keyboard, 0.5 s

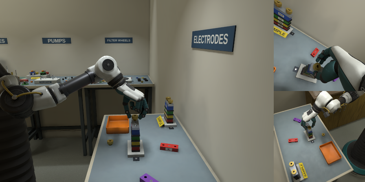R -9 289 713, 1 100 1, 100 -1 -9, 28, tips 15 25 124, 24 69 126, 6 68 125, -10 41 60, -22 40 55. Base. Camera 432, 0 26 97, 100 0 0

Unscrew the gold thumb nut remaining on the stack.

> f1 e56 ring 0 -1 4 little 0 0 3
